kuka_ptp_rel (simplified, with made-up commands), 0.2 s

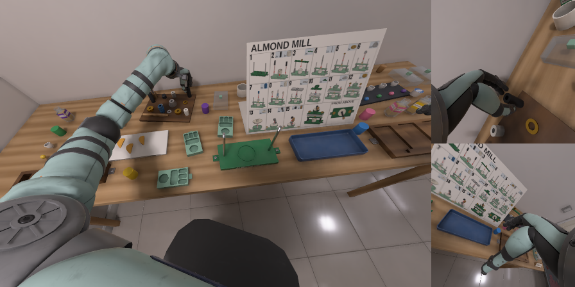R joints 83 106 -48 131 113 -85 79, 443 -303 240, 0 0 -100, 100 0 0, 81, tips 13 -10 103, 18 89 104, 3 90 105. L joints 58 50 -23 74 70 -81 42, 685 341 60, 4 0 -100, -100 1 -4, 30, tips 13 -18 104, 20 -60 105, 5 -61 105. Torso joints 184. Base. Head 17 46. Camera 173 24 468, 51 21 -84, 29 -96 -6

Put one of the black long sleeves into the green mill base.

L: PTP_REL {A1 -0.54, A2 -0.33, A3 -0.16, A4 -0.14, A5 -0.68, A6 0.89, A7 -0.24}
L: GRIP(26.3)
L: SET_thumb({thumb_x 0.1, thumb_y 2.6, thumb_z 0.0})
L: SET_index({index_x 0.0, index_y -1.8, index_z 0.0})
L: SET_middle({middle_x 0.0, middle_y -2.3, middle_z 0.0})
